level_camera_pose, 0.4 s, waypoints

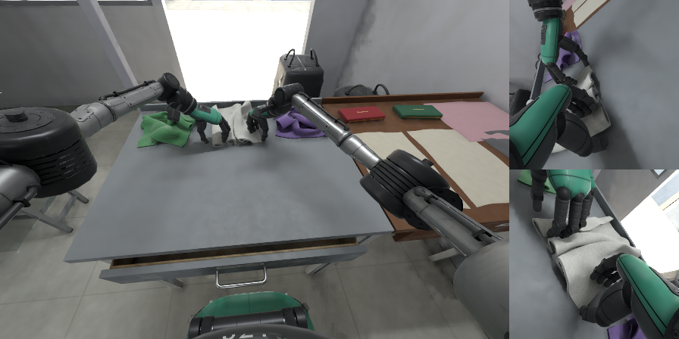R 18 445 537, 0 100 0, -65 0 76, 48, tips 15 16 124, 21 78 125, 4 79 125, -13 79 121, -27 81 110. L -138 440 498, 0 100 0, -97 0 -23, 46, tips 15 -16 125, 21 -77 125, 4 -78 125, -12 -79 121, -28 -80 109. Base. Head -5 42. Camera 1264, 1 78 63, 100 -1 0
R504611384500600500435500576048t500500500i500500500m500500500r500500500l500500500 L465610375500600500403500477046t500500500i500500500m500500500r500500500l500500500 B500500500 E500500

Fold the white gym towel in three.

R504612384m500499500 L466610375500600500403500477047r500499500 E500501
